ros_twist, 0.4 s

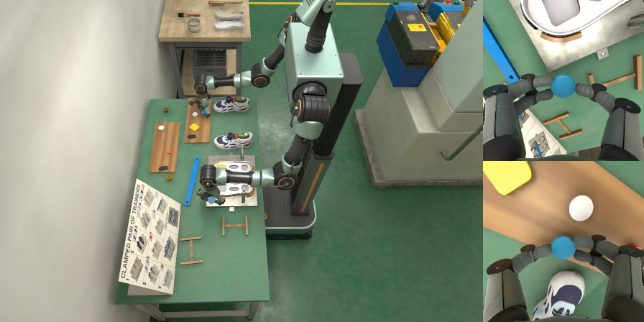R 528 -264 887, 0 0 -100, 51 -86 1, 29, tips 0 -25 129, 12 22 130, -12 22 130. L 453 336 949, -1 0 -100, -90 44 1, 29, tips 0 25 129, 12 -22 130, -12 -22 130. Base. Camera 345 1001 2323, -2 -54 -84, -100 1 2

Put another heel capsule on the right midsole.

right_twist: {linear: {x: -0.001, y: -0.001, z: 0.000}, angular: {x: 0.00, y: 0.00, z: 0.00}}
right_gripper: {position: 0.015}
right_thumb: {thumb_x: 0.000, thumb_y: 0.000, thumb_z: 0.000}
right_index: {index_x: 0.000, index_y: 0.000, index_z: 0.000}
right_middle: {middle_x: 0.000, middle_y: 0.000, middle_z: 0.000}
left_twist: {linear: {x: -0.184, y: -0.153, z: -0.015}, angular: {x: 0.02, y: 0.13, z: 0.60}}
left_gripper: {position: 0.015}
left_thumb: {thumb_x: 0.000, thumb_y: 0.000, thumb_z: 0.000}
left_index: {index_x: 0.000, index_y: 0.000, index_z: 0.000}
left_middle: {middle_x: 0.000, middle_y: 0.000, middle_z: 0.000}
cmd_vel: {linear: {x: 0.000, y: 0.000}, angular: {z: 0.000}}
